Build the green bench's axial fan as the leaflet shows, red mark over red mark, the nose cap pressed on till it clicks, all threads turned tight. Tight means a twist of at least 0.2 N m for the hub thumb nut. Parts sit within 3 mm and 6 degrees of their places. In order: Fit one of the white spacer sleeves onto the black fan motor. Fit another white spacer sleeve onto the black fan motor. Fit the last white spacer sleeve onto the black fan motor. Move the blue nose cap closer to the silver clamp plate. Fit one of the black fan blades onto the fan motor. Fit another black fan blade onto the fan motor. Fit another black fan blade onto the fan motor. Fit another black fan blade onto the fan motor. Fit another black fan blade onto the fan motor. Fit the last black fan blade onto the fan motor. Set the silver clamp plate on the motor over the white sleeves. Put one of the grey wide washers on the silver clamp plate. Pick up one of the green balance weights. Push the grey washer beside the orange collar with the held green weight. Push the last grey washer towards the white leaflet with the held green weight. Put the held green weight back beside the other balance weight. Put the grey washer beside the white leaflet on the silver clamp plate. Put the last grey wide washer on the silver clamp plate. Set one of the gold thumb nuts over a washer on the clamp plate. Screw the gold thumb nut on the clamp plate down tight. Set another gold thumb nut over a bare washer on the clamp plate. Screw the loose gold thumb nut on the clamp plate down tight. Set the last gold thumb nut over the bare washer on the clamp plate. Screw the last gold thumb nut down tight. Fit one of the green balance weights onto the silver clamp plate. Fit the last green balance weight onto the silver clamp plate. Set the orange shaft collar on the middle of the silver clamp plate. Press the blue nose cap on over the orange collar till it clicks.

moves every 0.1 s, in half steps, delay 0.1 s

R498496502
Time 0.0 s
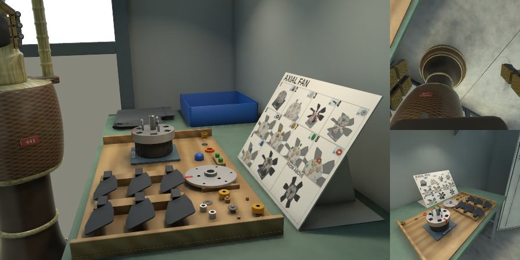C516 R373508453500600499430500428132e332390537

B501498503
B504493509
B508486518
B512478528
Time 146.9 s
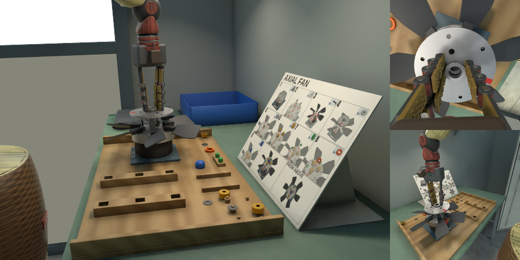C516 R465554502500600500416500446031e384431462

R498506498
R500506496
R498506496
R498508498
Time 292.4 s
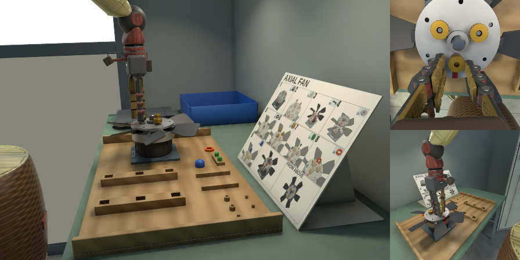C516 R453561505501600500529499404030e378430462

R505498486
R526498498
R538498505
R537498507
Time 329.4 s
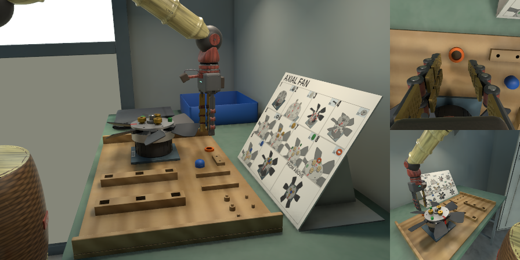C516 R508580513499600500527500404042e424459477

R496522498
R496506496
R498498498
hold
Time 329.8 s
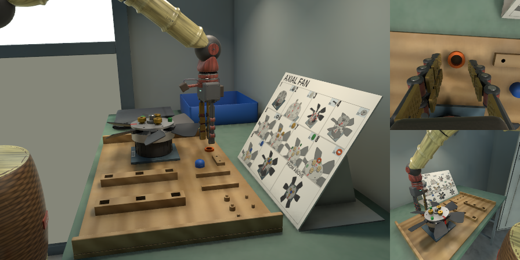C516 R508583513500600500527500404042e424460477

R500500498
R500512496
R499526492
R498530494
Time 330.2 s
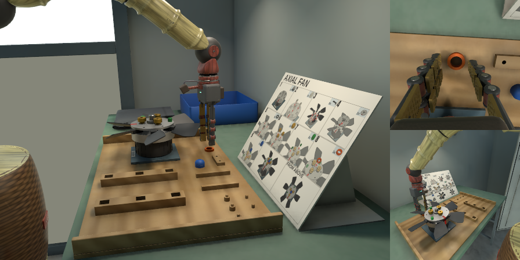C516 R508587513500600500527500404042e425462477

R498524498
R498510498
hold
hold
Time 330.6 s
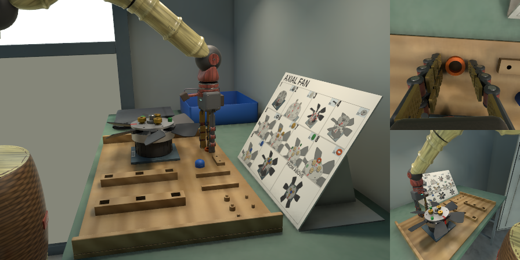C516 R508590512500600500527500404042e426464478

R498496498500500500484
hold
hold
hold
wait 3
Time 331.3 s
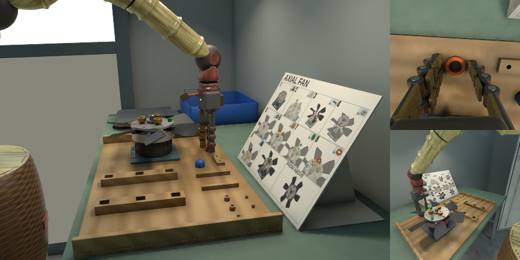C516 R508590512500600500527500404042e426464478

hold
hold
hold
hold
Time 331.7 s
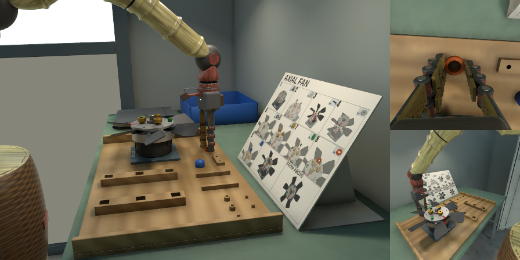C516 R508590512500600500527500404030e426464478

hold
R500480498
R500458498
R498430498
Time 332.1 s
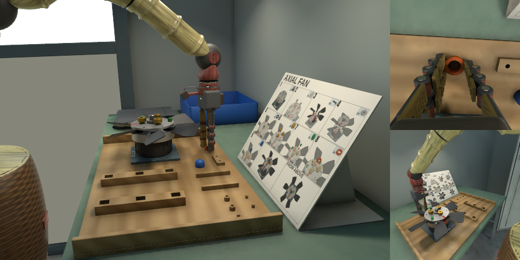C516 R509587512500600500527500404030e425462477

R496412496
R482404495
R465406492
R443418490500500500500
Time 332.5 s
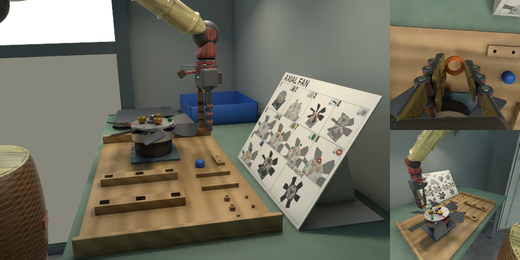C516 R506570512500600500527500404030e420455475

R425432487
R413450484
R407460482
R403468483
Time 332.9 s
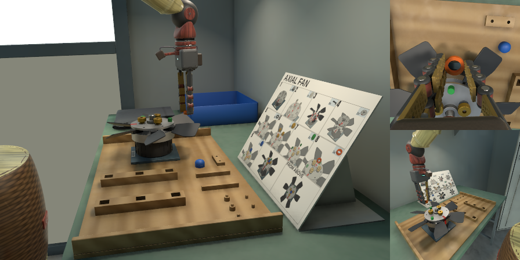C516 R490557510501600500527500404030e405442470

R403470483
R405474485
R413482486
R441502488
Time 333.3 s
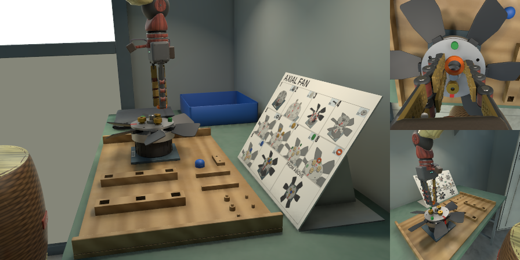C516 R467551506501600500527500404030e384431463

R471518492
R492518497
hold
hold
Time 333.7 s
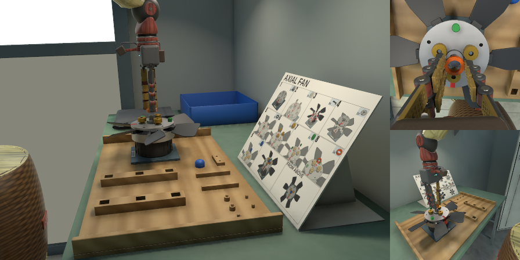C516 R464554506500600500527500404030e384431463

hold
hold
hold
hold
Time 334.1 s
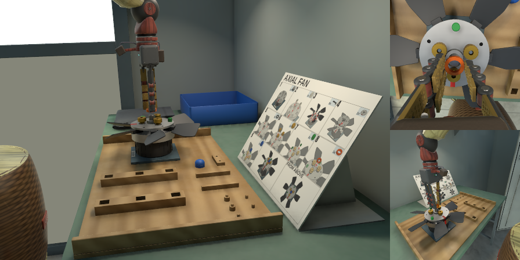C516 R463554506500600500527500404030e383431463

hold
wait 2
R498500496
R498506496
R500510496
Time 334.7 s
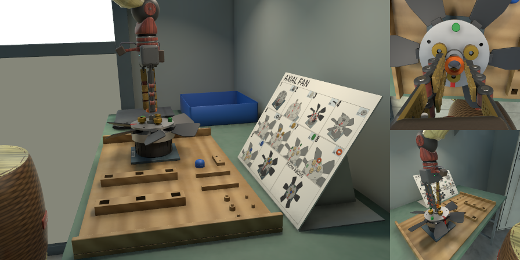C516 R463555506500600500527500404030e384431463

R500508498
R500506498
R498506498
R498508496
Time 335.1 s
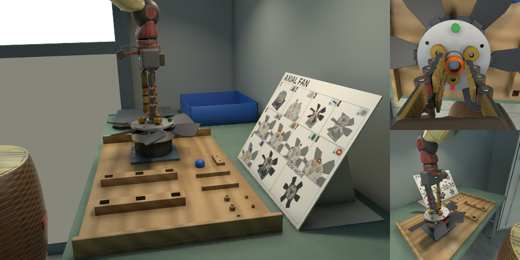C516 R463557506500600500527500404030e385432464

R498506496
R498502498
hold
hold
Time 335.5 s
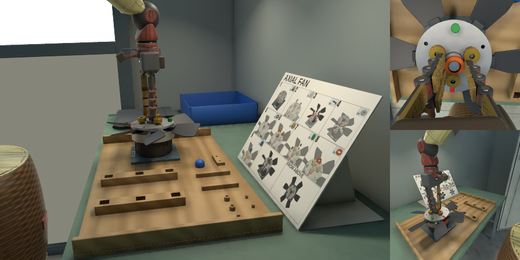C516 R463559505500600500527500404030e385432464

R500496498500500500510
R500496498500500500508
hold
hold
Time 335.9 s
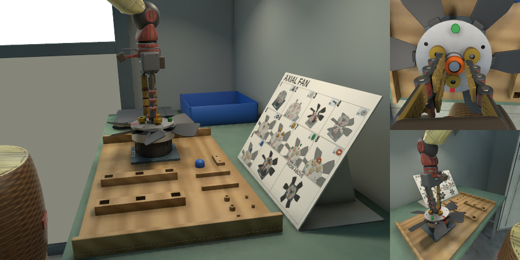C516 R463559506500600500527500404030e385432464

hold
hold
hold
hold
R502480494502504500500
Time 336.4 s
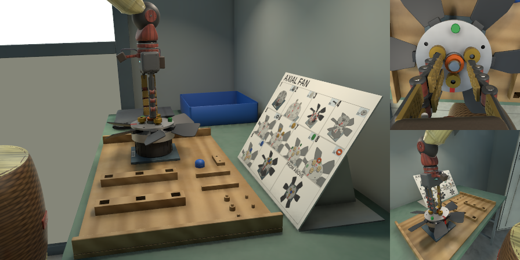C516 R463559506500600500527500404038e385432464

R509464487502510500500
R538470467500524500500
R564490447500542500500
R582508436500556500500
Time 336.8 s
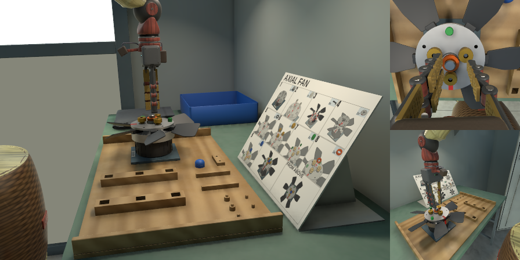C516 R469554501500600500514500401038e388432462

R586516434498564500500
R582522434498568500500
R580526436500568498500
R576534437500562496500
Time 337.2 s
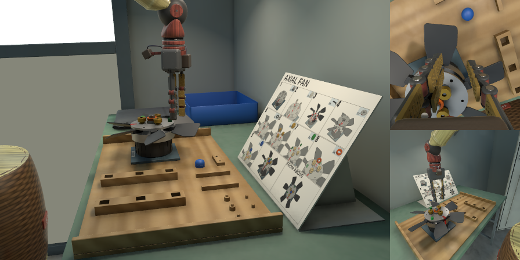C516 R485558489499600500473500404038e398437461

R570544443498552498500
R544566463498532498500
R515582487500514498500
R498572498
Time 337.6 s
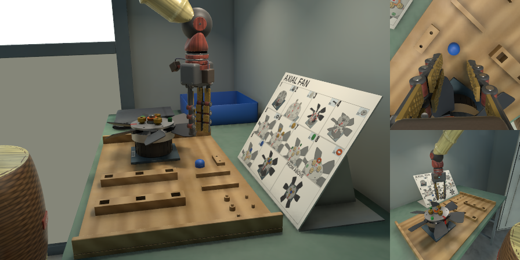C516 R500568478499600500439500421038e412445458

R496548500
R496522500
hold
R498496498
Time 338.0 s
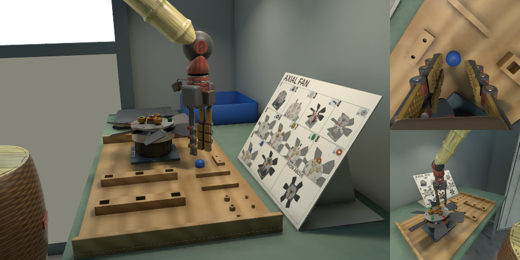C516 R500580478500600501438500422038e416449459

hold
R498500498
R500508500
R500520502
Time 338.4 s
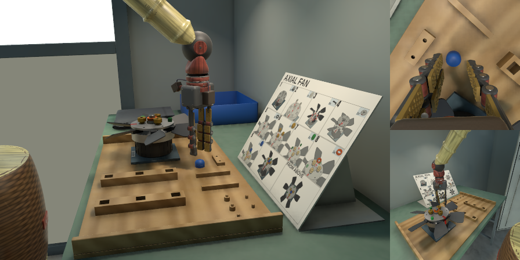C516 R500581477500600501438500422038e416450459

R500532500
R498536498
R498530498
R498518498
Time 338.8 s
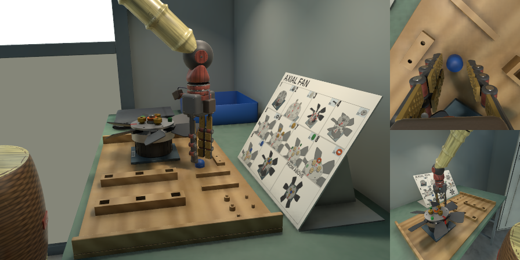C516 R500588478500600500438500422038e420453460

R498506498
R498500498
hold
R498498498500500500481
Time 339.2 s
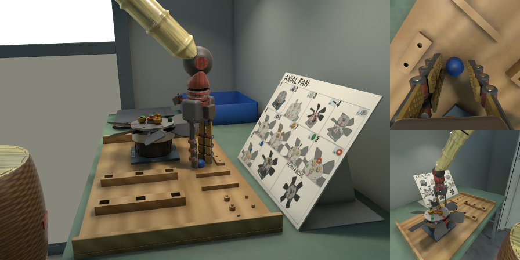C516 R500590478500600500438500422038e420454460

hold
R498496498
hold
hold
hold
